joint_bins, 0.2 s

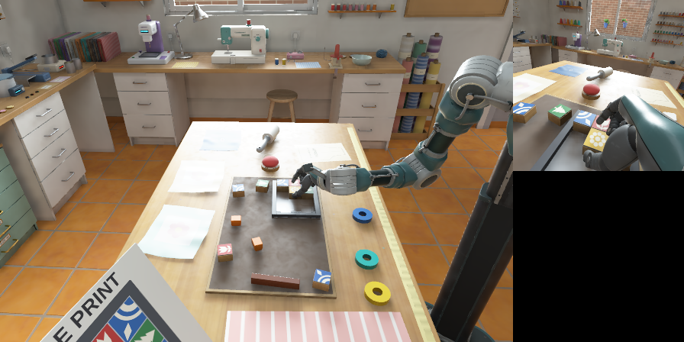R joints -18 12 33 114 -42 -98 115, 214 -563 57, 13 -58 -81, -79 -55 27, 29, tips 15 16 124, 16 77 125, 6 43 74, -10 40 66, -21 39 60. Torso joints 778. Base. Camera 1010 -97 702, -66 -52 -54, -61 79 -2

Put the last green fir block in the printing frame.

118 131 133 138 143 140 117 77 128 128 128 128 129 128 128 128 128 128 128 128 128 128 128 128 128 128 128
